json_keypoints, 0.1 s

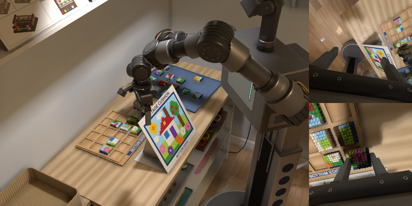R 444 -435 69, 0 0 -100, -72 -69 0, 49. L 536 -19 435, 0 0 -100, 0 -100 0, 110. Base. Camera 786 1043 1330, -21 -76 -61, -96 29 -3
{"right": {"points": [444.2, -434.8, 189.3, 468.7, -411.1, 69.2, 418.8, -458.5, 69.4]}, "left": {"points": [536.3, -19.4, 555.1, 536.3, -84.3, 435.1, 536.3, 45.7, 435.2]}, "base": [0.0, 0.0, 0.000]}

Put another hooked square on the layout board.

{"right": {"points": [457.4, -417.5, 182.0, 477.9, -396.6, 61.9, 435.6, -437.7, 62.1]}, "left": {"points": [535.7, -19.5, 555.3, 535.7, -84.6, 435.3, 535.9, 45.4, 435.2]}, "base": [0.0, -0.1, 0.000]}
